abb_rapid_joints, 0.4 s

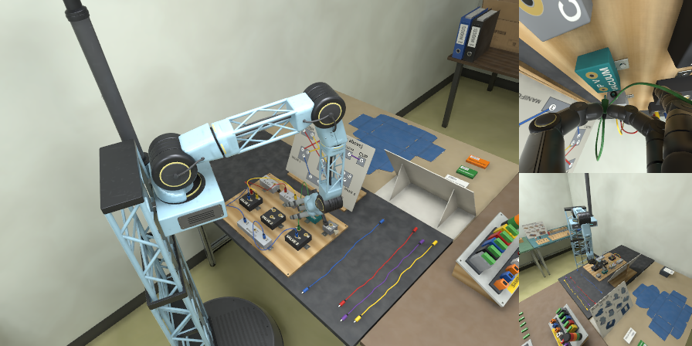R joints 1 79 1 102 -92 -42 -88, 585 190 80, -3 69 -72, -100 0 4, 5, tips 0 -16 159, 30 93 177, 0 12 161, -30 93 177. Torso joints 848. Camera 99 -960 1393, 17 74 -66, 94 -32 -11
MoveAbsJ [1.4,78.9,1.3,102.2,-92.5,-42.3,-88.3], vmax, fine, tool0;
g_MoveTo 4.7;
Set_thumb [0.0,-16.0,158.9];
Set_index [30.3,92.6,176.8];
Set_middle [0.0,12.0,160.7];
Set_ring [-30.3,93.1,176.9];
Set_torso [847.8];

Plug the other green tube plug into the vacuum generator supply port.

MoveAbsJ [2.4,79.3,2.2,102.7,-89.5,-41.6,-93.6], vmax, fine, tool0;
g_MoveTo 0.0;
Set_thumb [0.0,-8.9,154.9];
Set_index [30.3,94.3,176.1];
Set_middle [0.0,0.5,154.1];
Set_ring [-30.3,93.9,176.7];
